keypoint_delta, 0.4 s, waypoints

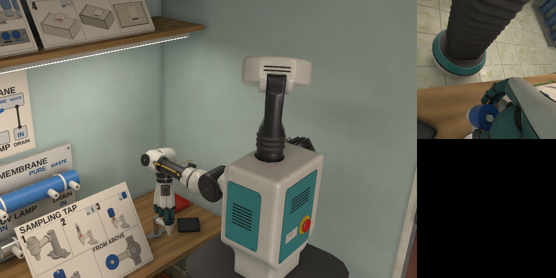R -119 1000 1548, -3 96 27, 9 27 -96, 44, tips 15 17 125, 24 76 125, 6 76 125, -10 40 66, -21 39 60. Base. Camera 1902, 1 40 91, 100 -3 0

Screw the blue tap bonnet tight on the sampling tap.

R496500498516505482503494524t502528493i499487498m500487497r500500497l500500498 B500500500
